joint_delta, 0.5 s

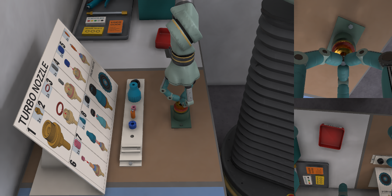R joints 109 1 -88 84 -110 116 136, 445 81 1057, 0 0 -100, 0 100 0, 142, tips 0 -82 147, 71 41 147, -71 41 147. L joints 99 -10 111 122 70 81 123, 339 436 848, 0 0 -100, -21 -98 0, 6, tips 0 11 133, 10 -4 132, -9 -5 132. Torso joints 320. Base. Camera 79 1107 1526, 36 -64 -68, -89 -46 -4

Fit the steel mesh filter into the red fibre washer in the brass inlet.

L485503506496516500495494t500498499i497502498m503502498 B500500500
